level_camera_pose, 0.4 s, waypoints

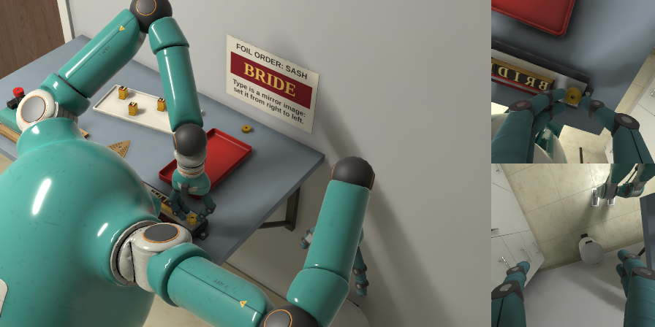R 201 987 772, 0 100 0, -61 0 79, 126, tips 0 -75 146, 12 74 147, -12 74 147. L -95 1147 1039, -1 100 0, 95 1 -33, 21, tips 0 20 145, 12 -18 146, -12 -18 146. Base. Camera 1207, 2 68 73, 100 -3 0
R550747443500600500439500579126t500500500i500500500m500500500 L476787510499600500595501467021t500500500i500500500m500500500 B500500500

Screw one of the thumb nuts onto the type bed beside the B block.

L477787510499600499581501558021
